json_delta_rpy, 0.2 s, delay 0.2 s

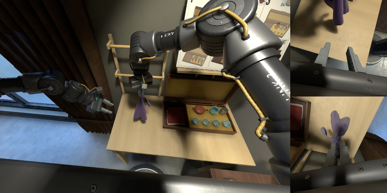R 516 62 290, -5 3 -100, -48 88 5, 7. L 445 234 226, 13 -56 -82, -99 -8 -10, 39. Base. Head 5 52. Camera 126 6 759, 62 5 -78, 8 -100 0

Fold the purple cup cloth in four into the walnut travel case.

{"right": {"position": {"x": -5.7, "y": -1.3, "z": 0.9}, "rotation": {"roll": -0.1, "pitch": 0.1, "yaw": 6.8}, "grip": 0.04}, "left": {"position": {"x": 0.6, "y": -2.9, "z": -4.0}, "rotation": {"roll": -3.2, "pitch": 0.3, "yaw": 0.0}}}
